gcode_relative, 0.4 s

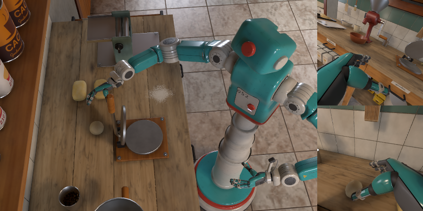R 423 -427 112, 67 37 -64, 59 -79 17, 63, tips 10 -8 81, 14 67 83, 3 70 83, -8 70 81, -18 67 68. L 294 122 74, 6 -97 -25, -100 -7 2, 63, tips 10 8 81, 14 -69 82, 3 -70 83, -8 -70 80, -19 -69 68. Camera 811 231 1221, -40 -36 -84, -65 76 -2

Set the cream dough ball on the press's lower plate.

T1 G91 G1 X17.7 Y2.2 Z-34.8 A-2.6 B5.5 C-6.2 S63.4
T2 G91 G1 X0.3 Y0.3 Z-0.1
